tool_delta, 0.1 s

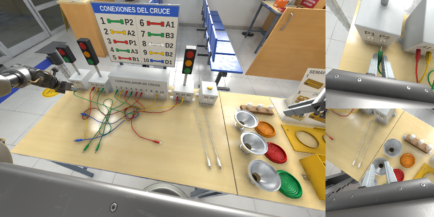R 431 321 250, -25 91 34, 81 0 59, 26. L -592 557 608, 9 83 55, 99 0 -16, 12. Base. Camera 618, 0 78 62, 100 0 0

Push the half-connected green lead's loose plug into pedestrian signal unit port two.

R500500500 L510499507500500501488 B500500500
